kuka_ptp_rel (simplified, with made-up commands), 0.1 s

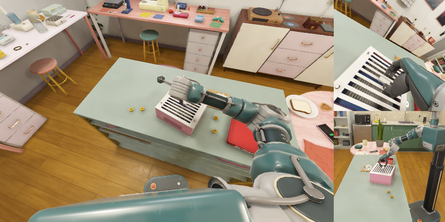R joints 51 39 -66 117 25 -108 98, 506 -135 148, 1 1 -100, 78 -63 0, 26, tips 15 26 124, 24 67 125, 6 67 125, -10 40 66, -21 39 60. Torso joints 760. Base. Head -5 58. Camera 122 -9 667, 53 -4 -85, -9 -100 0

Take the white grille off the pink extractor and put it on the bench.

PTP_REL {A1 -0.40, A2 0.01, A3 -0.20, A4 -0.33, A5 -0.43, A6 0.54, A7 0.08}
GRIP(18.5)
SET_thumb({thumb_x 0.0, thumb_y 0.9, thumb_z 0.0})
SET_index({index_x 0.0, index_y -1.0, index_z 0.0})
SET_middle({middle_x 0.0, middle_y -1.7, middle_z 0.0})
